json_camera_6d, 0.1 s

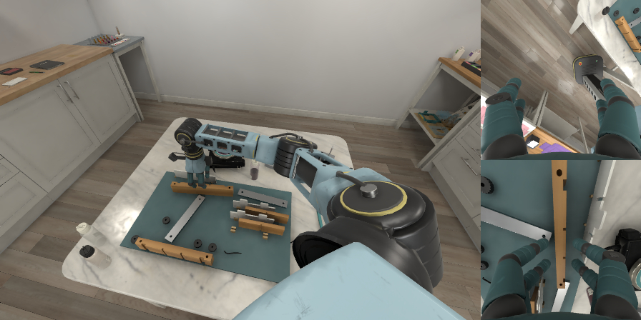R -148 75 718, 0 70 71, 9 -71 70, 34, tips 19 -25 131, 19 25 131, -19 25 131, -19 -24 131. L -479 204 50, 0 70 71, 85 -38 37, 112, tips 19 66 131, 19 -66 131, -19 -66 131, -19 66 131. Base. Head -43 46. Camera 654, 0 -70 -71
{"right": {"position": [-0.148, 0.075, 0.718], "rotation": [-0.996, -0.061, 0.066, 0.090, -0.708, 0.700], "gripper": 0.034, "thumb": [0.019, -0.025, 0.131], "index": [0.019, 0.025, 0.131], "middle": [-0.019, 0.025, 0.131], "ring": [-0.019, -0.024, 0.131]}, "left": {"position": [-0.479, 0.204, 0.050], "rotation": [-0.530, -0.608, 0.591, 0.848, -0.376, 0.374], "gripper": 0.112, "thumb": [0.019, 0.066, 0.131], "index": [0.019, -0.066, 0.131], "middle": [-0.019, -0.066, 0.131], "ring": [-0.019, 0.066, 0.131]}, "base": [0.000, 0.000, 0.000], "head": [-0.750, 0.795]}

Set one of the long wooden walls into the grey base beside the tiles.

{"right": {"position": [-0.149, 0.081, 0.724], "rotation": [-0.996, -0.067, 0.062, 0.091, -0.712, 0.696], "gripper": 0.033, "thumb": [0.019, -0.025, 0.131], "index": [0.019, 0.025, 0.131], "middle": [-0.019, 0.024, 0.131], "ring": [-0.019, -0.024, 0.130]}, "left": {"position": [-0.478, 0.204, 0.050], "rotation": [-0.530, -0.608, 0.591, 0.848, -0.376, 0.374], "gripper": 0.112, "thumb": [0.019, 0.066, 0.131], "index": [0.019, -0.066, 0.131], "middle": [-0.019, -0.066, 0.131], "ring": [-0.019, 0.066, 0.131]}, "base": [0.000, 0.000, 0.000], "head": [-0.750, 0.794]}
